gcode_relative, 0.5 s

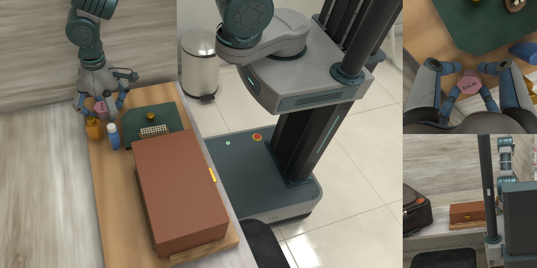R 569 16 50, 1 0 -100, 94 34 1, 59, tips 0 -36 157, 34 0 157, 0 42 158, -44 0 157. Base. Camera 503 662 698, -21 -59 -78, -96 27 5

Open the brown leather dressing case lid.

G91 G1 X-1.8 Y0.9 Z16.4 A0.0 B0.0 C0.0 S60.2
M100 (middle) 0.0 -5.2 -0.4
M100 (ring) 6.6 0.0 0.1
